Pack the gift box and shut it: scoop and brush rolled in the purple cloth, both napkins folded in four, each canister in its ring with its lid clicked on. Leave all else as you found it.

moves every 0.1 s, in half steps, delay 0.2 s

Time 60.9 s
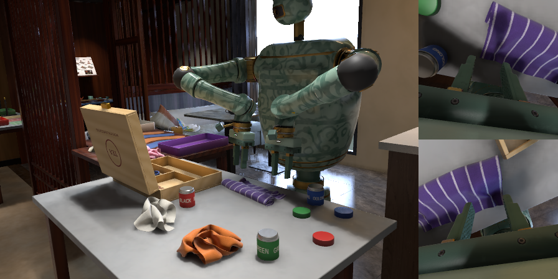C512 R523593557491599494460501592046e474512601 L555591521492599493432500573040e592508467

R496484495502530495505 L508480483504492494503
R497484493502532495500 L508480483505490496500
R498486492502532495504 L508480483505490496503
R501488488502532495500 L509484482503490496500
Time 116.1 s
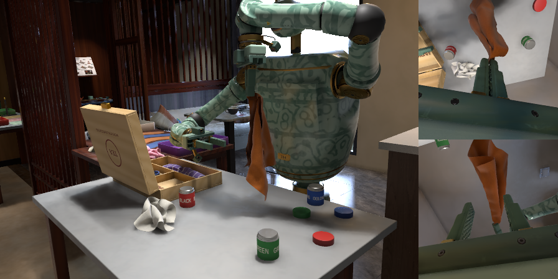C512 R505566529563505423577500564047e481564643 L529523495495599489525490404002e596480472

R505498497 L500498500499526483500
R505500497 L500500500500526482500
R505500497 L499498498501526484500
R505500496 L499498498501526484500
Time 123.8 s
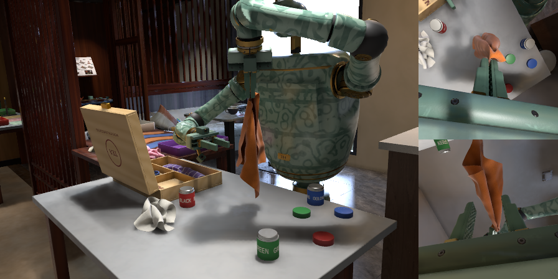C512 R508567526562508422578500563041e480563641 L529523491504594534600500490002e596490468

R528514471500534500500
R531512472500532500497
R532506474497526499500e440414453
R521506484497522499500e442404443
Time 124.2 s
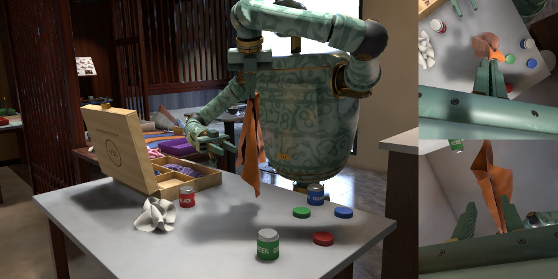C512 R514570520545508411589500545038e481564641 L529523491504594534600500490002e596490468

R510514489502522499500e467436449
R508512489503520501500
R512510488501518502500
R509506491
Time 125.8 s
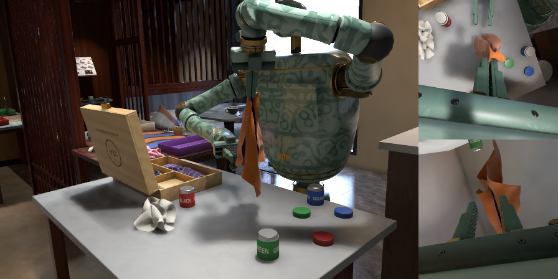C512 R520573514520507402598500520035e472549626 L529523491497594534600500509002e599492466

L502496499500470500500
L502496499501470502500
L502498499503470501500
L501498497502470499500
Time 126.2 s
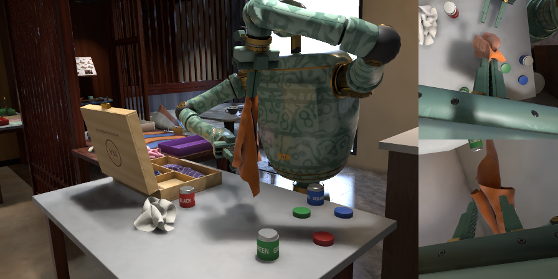C512 R520573514520507402598500520035e472549626 L529523491490594533596500529002e603494464

L501498497500470500500
L502496499500470500500
L504496498500470500500
L503498496500472500500
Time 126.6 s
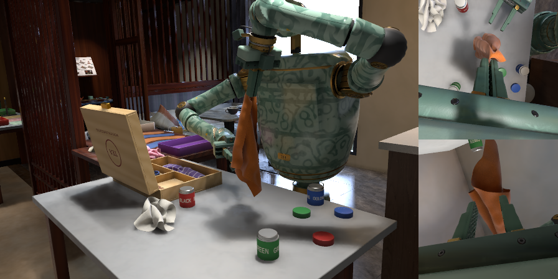C512 R520573514520507402598500520035e472549626 L529522490483594530587500549002e606495463

L502498499500476500500
L502498499500482500500
L500498500500490500500
hold
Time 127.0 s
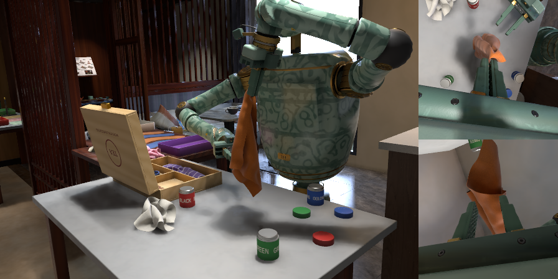C512 R520573514520507402598500520035e472549626 L530522489476594525573500569002e608496462

hold
hold
hold
hold
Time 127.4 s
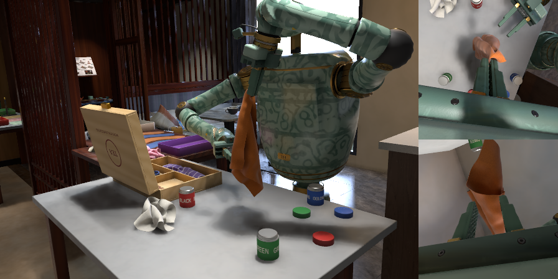C512 R520573514520507402598500520035e472549626 L529522489475594524570500572002e608496462

hold
hold
hold
hold
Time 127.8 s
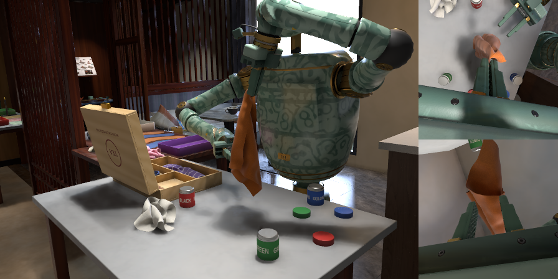C512 R520573514520507402598500520035e472549626 L529522489475594524570500572002e608496462

R500498504503498501500 L498500501498506501500
R499498507503496501500 L494500501497514499500
R496496511504494503500 L487502501496524500500
R494496516505490502500 L482502500495530498500
R494496516505490502500 L482504500493532499500
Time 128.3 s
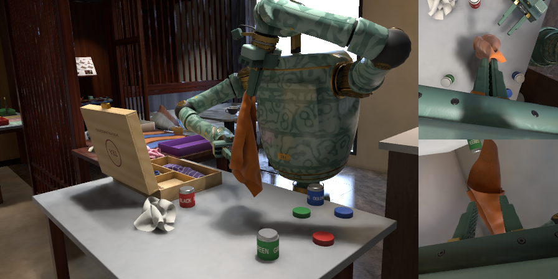C512 R520573515522508403598500522035e471548627 L528522489478594525575500566002e607496463

R494496516505490502500 L482504500493532499500
R496496515505490502500 L484502499493534499500
R496494515505490502503 L484502499493534499500
R494496516506490504500 L484504499493534499500
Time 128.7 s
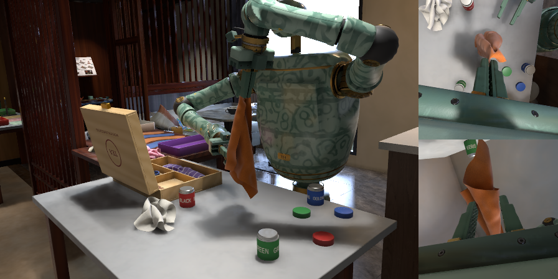C512 R519573519529513405596501529035e470544630 L524523489485596525589502546002e601494465

R494496516506490504500 L482504500495534498500
R494496516505490502500 L482502500495532498500
R494494516505490502500 L482502500493532499500
R494496516507490501500 L484502499493534499500
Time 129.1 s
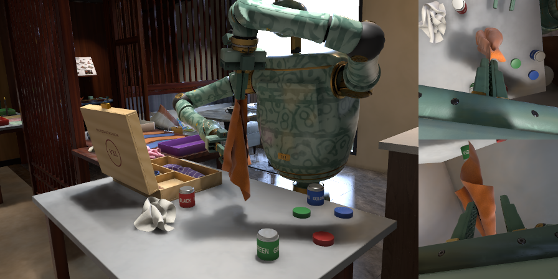C512 R517572522535517408593501536038e469540634 L520524489492597524598502522002e594491468

R494496516508490503500 L484504499493534499500
R493498519506490504500 L483504497494534501500
R493496519507490506500 L483504497494532501500
R491496519508490507500 L482506500494532501500
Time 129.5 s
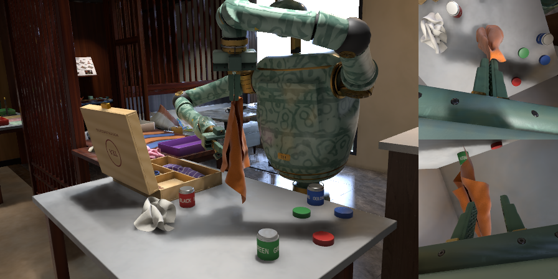C512 R516571525540522411591501542038e468538638 L517525488498598522600502500002e588488472

R491496518508490507503 L482506500494534501500
R491498518511490508500 L483508497492534502500
R489500518511490510500 L483508497492534502500
R488500521512490512500 L483510497495534503500
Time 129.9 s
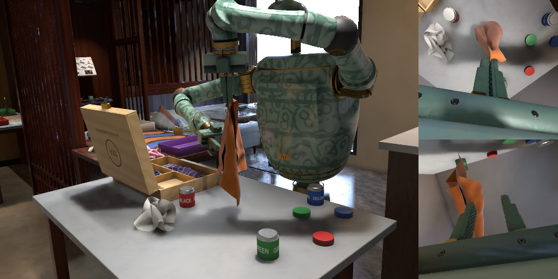C512 R514571529546529416588502548040e468535641 L513526488503598518597502475002e582486476

R486500522512490512500 L482510500495532503500
R484498523513488514500 L482510500493532503500
R482500524514488516500 L484510499494534505500
R482500524512490516500 L484512499494534505500
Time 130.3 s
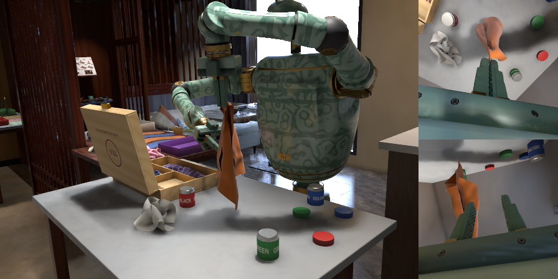C512 R511571534549541423583505556041e467528643 L509529487505599511586501449002e578486479

R483500521512490516500 L484512499494532505500
R484500523515490517500 L482512500494532505500
R482500524515490517500 L484514499495534504500
R481500525516486521500 L487516500495534504500
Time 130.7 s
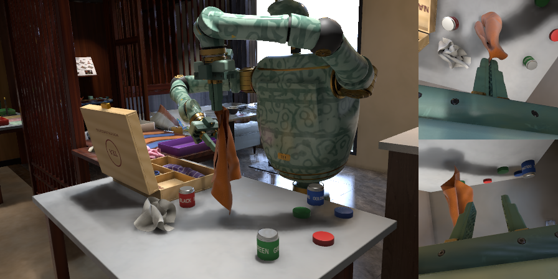C512 R507571539549554431577509563041e466521644 L505531487503600506570502429002e575486481

R481500525517484523500 L488518503495530504500
R482500524517484523500 L492518506495526504500
R483500521515484524500 L496518506495522504500
R490500511509488515500 L500512504
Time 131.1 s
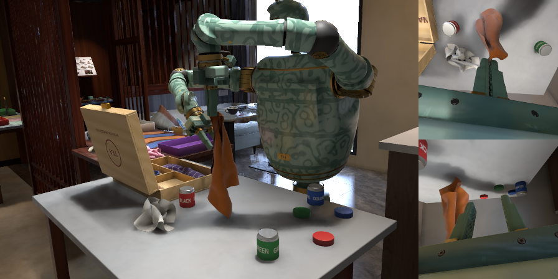C512 R502571544546569443569513571041e466514644 L502536487501600502552501414002e573488482

L503504501500504500500
hold
hold
L501498502
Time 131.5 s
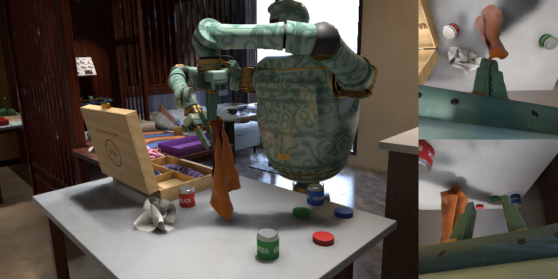C512 R500571546543575450563514576041e466509642 L501538487500600501545500410002e573489481

hold
hold
R494500507507492510500 L504508505498504501500
R489500514512484521500 L509518509498506501500
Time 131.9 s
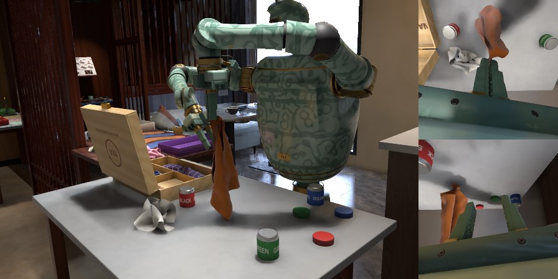C512 R500571546543576450563514576041e466509642 L501538488500600501545501410002e573489481

R487498515514482525500 L514524511
R488498512514480525500 L515524513500502500500
R488500512514480525500 L516524515
R487500510514480525500 L516524515
